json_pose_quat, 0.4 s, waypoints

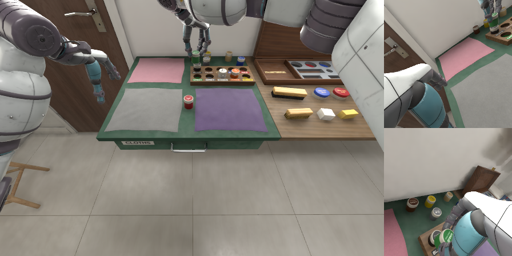R 937 -7 921, 2 0 -100, 57 -82 1, 29, tips 22 26 153, 30 75 154, 6 75 155. L 698 321 896, 0 0 -100, -100 0 0, 119, tips 21 13 152, 30 -130 154, 6 -130 154. Base. Camera 254 1 1218, 62 1 -79, 2 -100 0
{"right": {"position": [0.937, -0.007, 0.921], "rotation": [0.003, 0.955, 0.297, 0.007], "gripper": 0.029, "thumb": [0.022, 0.026, 0.153], "index": [0.030, 0.075, 0.154], "middle": [0.006, 0.075, 0.155]}, "left": {"position": [0.698, 0.321, 0.896], "rotation": [0.001, 0.707, -0.707, 0.001], "gripper": 0.119, "thumb": [0.021, 0.013, 0.152], "index": [0.030, -0.130, 0.154], "middle": [0.006, -0.130, 0.154]}, "base": [0.000, 0.000, 0.000]}

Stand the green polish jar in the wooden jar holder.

{"right": {"position": [0.891, -0.015, 0.892], "rotation": [0.000, 0.956, 0.293, -0.001], "gripper": 0.013, "thumb": [0.022, 0.041, 0.150], "index": [0.030, 0.067, 0.152], "middle": [0.006, 0.068, 0.152]}, "left": {"rotation": [0.000, 0.707, -0.707, 0.000]}}
